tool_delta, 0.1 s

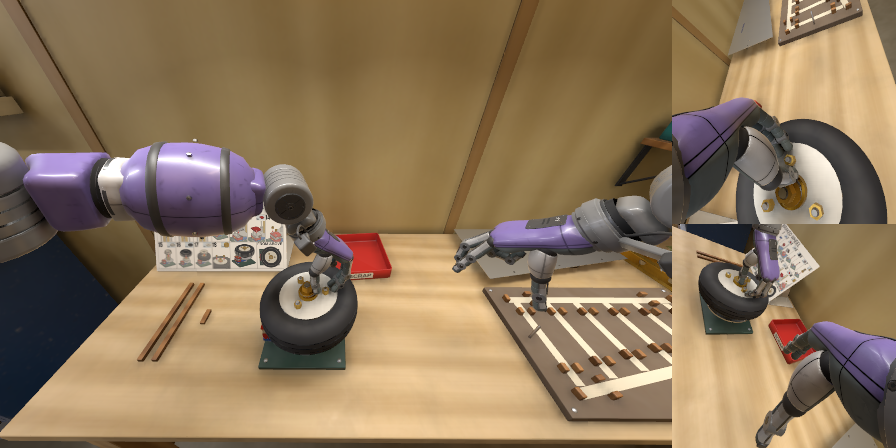R 266 290 252, 0 100 0, -71 0 71, 96, tips 15 -12 123, 23 106 124, 6 106 125, -10 40 66. L -21 364 307, -22 97 -13, -84 -26 -47, 22, tips 15 -28 124, 23 -65 125, 6 -65 125, -10 -40 66. Base. Head 0 34. Camera 1359, 0 56 83, 100 0 0

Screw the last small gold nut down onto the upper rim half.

R500500500t500500500i500500500m501500500r500500500 L499501501499509463502t500500501i500496501m500499500r500500500 B500500500
